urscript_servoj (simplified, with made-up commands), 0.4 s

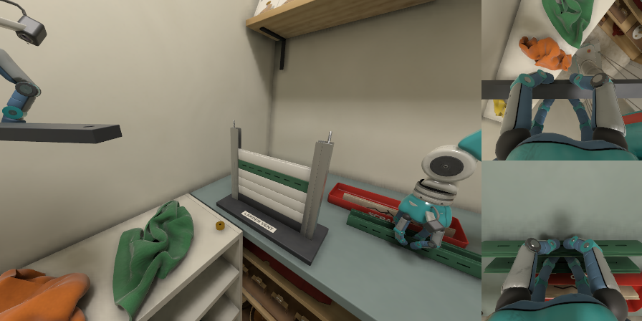R joints 71 77 -118 91 99 -37 30, 383 -502 28, 0 1 -100, 99 -14 0, 12, tips 0 -13 122, 13 0 123, 0 13 122, -12 0 122. L joints 86 65 -64 119 -77 94 9, 383 216 338, 0 -1 -100, 44 -90 1, 37, tips 0 25 122, 25 0 122, 0 -25 122, -24 0 122. Torso joints 511. Base. Head -12 21. Camera 168 -19 364, 91 -19 -36, -20 -98 0
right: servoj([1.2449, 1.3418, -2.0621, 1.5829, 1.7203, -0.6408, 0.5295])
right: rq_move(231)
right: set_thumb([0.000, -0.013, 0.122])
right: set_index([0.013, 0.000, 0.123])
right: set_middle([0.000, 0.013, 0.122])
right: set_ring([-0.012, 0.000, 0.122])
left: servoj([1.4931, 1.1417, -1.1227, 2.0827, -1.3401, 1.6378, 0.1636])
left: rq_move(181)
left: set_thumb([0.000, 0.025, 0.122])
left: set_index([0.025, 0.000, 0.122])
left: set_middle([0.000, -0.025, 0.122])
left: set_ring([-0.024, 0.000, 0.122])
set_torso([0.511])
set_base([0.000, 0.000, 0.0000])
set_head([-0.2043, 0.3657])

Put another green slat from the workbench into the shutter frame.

right: servoj([1.4091, 1.4731, -2.0838, 1.7244, 1.7200, -0.7646, 0.5450])
right: rq_move(255)
right: set_thumb([0.000, 0.005, 0.111])
right: set_index([-0.014, 0.000, 0.104])
right: set_middle([0.000, -0.014, 0.105])
right: set_ring([0.012, 0.000, 0.105])
left: servoj([1.4964, 1.1422, -1.1206, 2.0818, -1.3364, 1.6407, 0.1637])
left: rq_move(211)
left: set_thumb([-0.001, 0.005, 0.112])
left: set_index([0.002, 0.007, 0.110])
left: set_middle([-0.009, -0.003, 0.111])
left: set_ring([0.006, 0.007, 0.104])
set_torso([0.510])
